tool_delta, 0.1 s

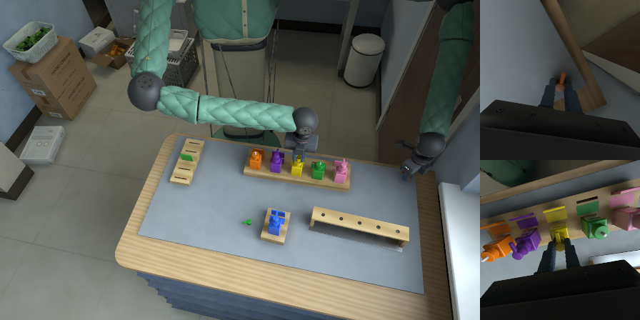R 164 1025 707, 1 100 0, 97 -1 -23, 18. L 594 1134 680, 0 100 0, 85 0 52, 18. Base. Camera 1159, -4 82 57, 100 5 0

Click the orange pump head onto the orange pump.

R499500503500500500491 L499500488500500500491 B500500500
